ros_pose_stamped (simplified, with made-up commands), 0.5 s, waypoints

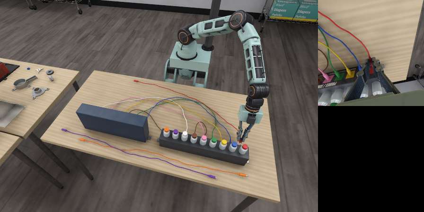R 558 391 66, 28 1 -96, -4 100 0, 11. Base. Camera 1171 133 936, -63 -19 -75, -26 96 -3
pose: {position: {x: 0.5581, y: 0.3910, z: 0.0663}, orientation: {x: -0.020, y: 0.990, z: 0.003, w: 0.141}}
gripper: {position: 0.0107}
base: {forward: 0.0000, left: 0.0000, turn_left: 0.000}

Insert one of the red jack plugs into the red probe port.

pose: {position: {x: 0.5659, y: 0.3913, z: 0.0597}, orientation: {x: -0.001, y: 0.990, z: 0.001, w: 0.144}}
gripper: {position: 0.0003}
base: {forward: -0.0001, left: 0.0000, turn_left: 0.000}
